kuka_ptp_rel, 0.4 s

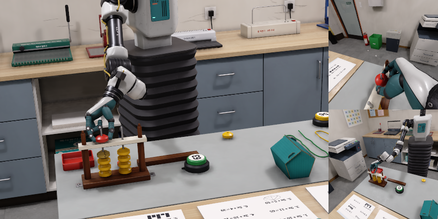R joints 36 14 61 -31 -67 111, 626 -473 956, 59 -9 -80, -15 -99 0, 22, tips 15 21 124, 15 72 125, 6 43 68, -9 40 60, -21 39 55. Torso joints 412. Base. Camera 2218 -930 1590, -87 37 -32, 41 91 -6

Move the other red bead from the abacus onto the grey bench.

PTP_REL {A1 0.95, A2 0.29, A3 3.41, A4 1.10, A5 -3.56, A6 -2.66}
GRIP(6.7)
SET_middle({middle_x 0.0, middle_y 0.0, middle_z -2.0})
SET_ring({ring_x 0.0, ring_y 0.9, ring_z -1.5})
SET_little({little_x -0.3, little_y 1.1, little_z -1.2})
